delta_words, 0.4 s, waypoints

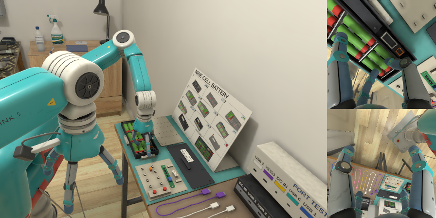R -120 370 314, 0 100 0, 6 0 100, 126, tips 0 -73 123, 72 0 123, 0 72 123, -72 0 123. L -21 653 757, 0 100 0, 92 0 40, 21, tips 0 17 123, 83 0 118, 0 -17 123, -83 0 118. Base. Camera 699, 6 53 85, 99 -11 0

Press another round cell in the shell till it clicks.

R right 0 L right 11 up 3 away 5 tipaway 0 open 1i513500491m500499500r488500491 B500500500
